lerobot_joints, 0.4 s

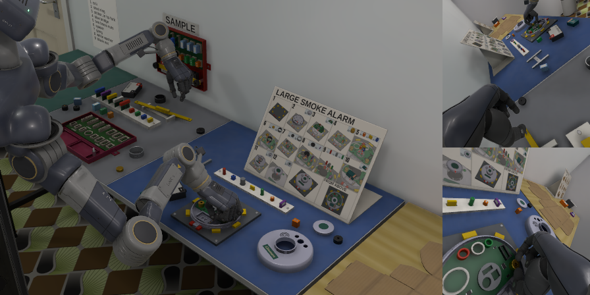R joints 35 56 -86 94 17 -91 83, 539 -154 21, 4 -2 -100, 88 -48 4, 3, tips 11 34 106, 18 59 108, 7 44 63, -10 42 56, -22 42 51. L joints 60 72 -52 47 87 -96 -78, 527 457 115, 0 0 -100, -49 87 0, 12, tips 15 -28 124, 15 -65 125, 7 -44 74, -10 -40 66, -21 -39 59. Torso joints 552. Base. Camera 209 -1402 1070, 21 82 -53, 97 -25 -1
{"right_j1.pos": 34.8, "right_j2.pos": 56.1, "right_j3.pos": -86.1, "right_j4.pos": 94.2, "right_j5.pos": 17.1, "right_j6.pos": -90.9, "right_j7.pos": 83.0, "right_grip.pos": 3, "right_thumb_x.pos": 10.5, "right_thumb_y.pos": 33.9, "right_thumb_z.pos": 106.4, "right_index_x.pos": 18.4, "right_index_y.pos": 58.9, "right_index_z.pos": 108.4, "right_middle_x.pos": 6.5, "right_middle_y.pos": 44.2, "right_middle_z.pos": 62.9, "right_ring_x.pos": -9.8, "right_ring_y.pos": 42.0, "right_ring_z.pos": 56.4, "right_little_x.pos": -21.9, "right_little_y.pos": 41.7, "right_little_z.pos": 50.9, "left_j1.pos": 59.7, "left_j2.pos": 71.7, "left_j3.pos": -52.2, "left_j4.pos": 47.2, "left_j5.pos": 87.0, "left_j6.pos": -95.8, "left_j7.pos": -77.7, "left_grip.pos": 12, "left_thumb_x.pos": 14.7, "left_thumb_y.pos": -27.9, "left_thumb_z.pos": 124.0, "left_index_x.pos": 15.1, "left_index_y.pos": -65.5, "left_index_z.pos": 125.2, "left_middle_x.pos": 6.6, "left_middle_y.pos": -43.9, "left_middle_z.pos": 73.9, "left_ring_x.pos": -9.7, "left_ring_y.pos": -40.1, "left_ring_z.pos": 65.7, "left_little_x.pos": -21.4, "left_little_y.pos": -39.2, "left_little_z.pos": 59.4, "t1.pos": 551.9, "forward.pos": 0.0, "left.pos": 0.0, "turn_left.pos": 0.0}

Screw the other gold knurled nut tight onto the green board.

{"right_j1.pos": 34.1, "right_j2.pos": 55.7, "right_j3.pos": -86.3, "right_j4.pos": 93.6, "right_j5.pos": 16.1, "right_j6.pos": -91.5, "right_j7.pos": 84.4, "right_grip.pos": 0, "right_thumb_x.pos": 20.9, "right_thumb_y.pos": 53.3, "right_thumb_z.pos": 94.1, "right_index_x.pos": 22.8, "right_index_y.pos": 40.2, "right_index_z.pos": 95.9, "right_middle_x.pos": 6.6, "right_middle_y.pos": 45.0, "right_middle_z.pos": 63.1, "right_ring_x.pos": -10.8, "right_ring_y.pos": 42.8, "right_ring_z.pos": 55.5, "right_little_x.pos": -21.6, "right_little_y.pos": 41.8, "right_little_z.pos": 50.7, "left_j1.pos": 59.5, "left_j2.pos": 71.8, "left_j3.pos": -52.1, "left_j4.pos": 46.9, "left_j5.pos": 87.1, "left_j6.pos": -95.8, "left_j7.pos": -77.8, "left_grip.pos": 12, "left_thumb_x.pos": 14.7, "left_thumb_y.pos": -28.0, "left_thumb_z.pos": 124.0, "left_index_x.pos": 14.6, "left_index_y.pos": -65.4, "left_index_z.pos": 125.2, "left_middle_x.pos": 6.4, "left_middle_y.pos": -44.0, "left_middle_z.pos": 73.0, "left_ring_x.pos": -9.7, "left_ring_y.pos": -40.0, "left_ring_z.pos": 65.3, "left_little_x.pos": -21.1, "left_little_y.pos": -39.3, "left_little_z.pos": 59.5, "t1.pos": 551.7, "forward.pos": 0.0, "left.pos": 0.0, "turn_left.pos": 0.0}
